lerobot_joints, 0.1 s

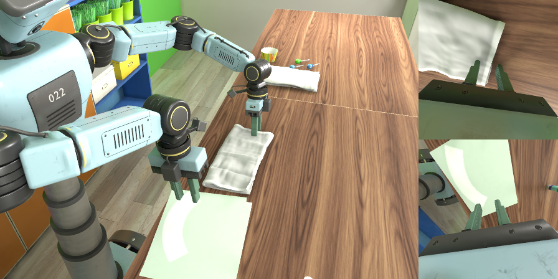R joints 104 15 -103 95 -85 77 -17, 456 -12 158, 14 2 -99, 99 10 14, 30. L joints 65 73 -79 85 92 -70 15, 439 479 17, 9 -15 -98, -10 98 -16, 35. Torso joints 340. Camera 757 -472 718, -37 71 -60, 89 45 -2
{"right_j1.pos": 103.9, "right_j2.pos": 15.3, "right_j3.pos": -102.8, "right_j4.pos": 94.6, "right_j5.pos": -84.9, "right_j6.pos": 77.0, "right_j7.pos": -17.4, "right_grip.pos": 27, "left_j1.pos": 65.3, "left_j2.pos": 73.3, "left_j3.pos": -79.2, "left_j4.pos": 84.9, "left_j5.pos": 92.0, "left_j6.pos": -69.8, "left_j7.pos": 15.5, "left_grip.pos": 32, "t1.pos": 339.8}

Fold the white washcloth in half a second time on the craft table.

{"right_j1.pos": 103.9, "right_j2.pos": 15.4, "right_j3.pos": -102.8, "right_j4.pos": 94.5, "right_j5.pos": -84.9, "right_j6.pos": 77.0, "right_j7.pos": -17.5, "right_grip.pos": 27, "left_j1.pos": 64.9, "left_j2.pos": 73.3, "left_j3.pos": -79.3, "left_j4.pos": 84.7, "left_j5.pos": 92.3, "left_j6.pos": -69.0, "left_j7.pos": 15.2, "left_grip.pos": 0, "t1.pos": 339.6}
